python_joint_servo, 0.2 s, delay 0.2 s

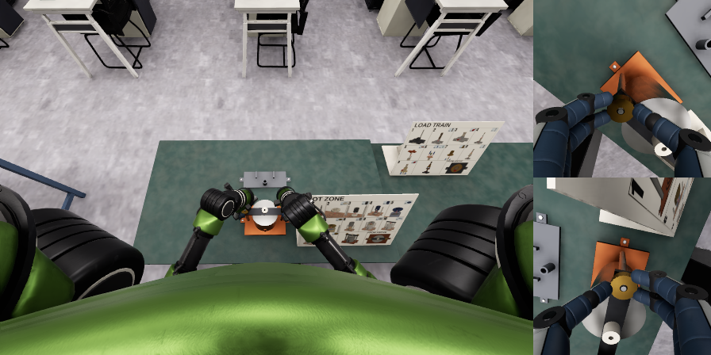R joints -40 -28 130 -16 -66 -156, 302 -71 192, 0 -1 -100, -95 -30 0, 21, tips 0 -19 144, 12 18 145, -12 19 146. L joints -26 -29 131 16 -66 154, 301 84 191, -1 1 -100, 65 -76 -1, 21, tips 0 20 144, 12 -19 145, -12 -19 146. Torso joints 805. Base. Head 0 66. Camera 90 0 968, 41 0 -91, 0 -100 0
right.servo_j([-0.697, -0.480, 2.272, -0.275, -1.153, -2.724])
right.gripper.move(0.021)
right.move_thumb(0.000, -0.019, 0.144)
right.move_index(0.012, 0.018, 0.145)
right.move_middle(-0.012, 0.019, 0.146)
left.servo_j([-0.448, -0.498, 2.281, 0.286, -1.156, 2.696])
left.gripper.move(0.021)
left.move_thumb(0.000, 0.020, 0.144)
left.move_index(0.012, -0.019, 0.145)
left.move_middle(-0.012, -0.019, 0.146)
torso.move(0.805)
base.move(0.000, 0.000, 0.000)
head.move(-0.002, 1.149)

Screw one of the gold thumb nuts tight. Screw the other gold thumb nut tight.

right.servo_j([-0.861, -0.327, 2.170, -0.711, -1.756, -1.781])
right.gripper.move(0.006)
right.move_thumb(0.000, -0.006, 0.139)
right.move_index(0.012, 0.007, 0.142)
right.move_middle(-0.012, 0.006, 0.142)
left.servo_j([-0.287, -0.343, 2.180, 0.710, -1.769, 1.756])
left.gripper.move(0.006)
left.move_thumb(0.000, 0.006, 0.139)
left.move_index(0.012, -0.008, 0.143)
left.move_middle(-0.012, -0.007, 0.142)
